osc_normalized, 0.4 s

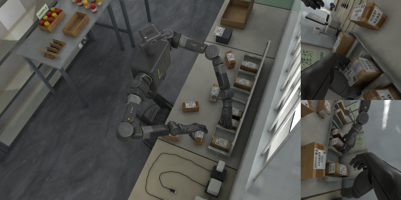R 452 -298 194, 56 -9 -82, 43 88 20, 69, tips 15 5 124, 21 89 125, 4 89 125, -12 90 121, -27 91 109. L 588 -77 75, 41 -1 -91, 2 100 0, 67, tips 15 -5 125, 21 -87 126, 4 -87 126, -12 -87 121, -28 -89 109. Base. Camera 656 -985 1888, -32 41 -86, 89 43 -12

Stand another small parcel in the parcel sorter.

[0.000, 0.000, 0.000, 0.000, 0.000, 0.000, -0.45, 0.000, 0.000, 0.000, 0.000, 0.000, 0.000, 0.000, 0.000, 0.000, 0.000, 0.000, 0.000, 0.000, 0.000, 0.000, -0.175, 0.003, 0.360, 0.013, 0.038, -0.095, -0.40, 0.000, 0.000, 0.000, 0.000, 0.000, 0.000, 0.000, 0.000, 0.000, 0.000, 0.000, 0.000, -0.002, -0.008, 0.001, 0.000, 0.000, 0.000]
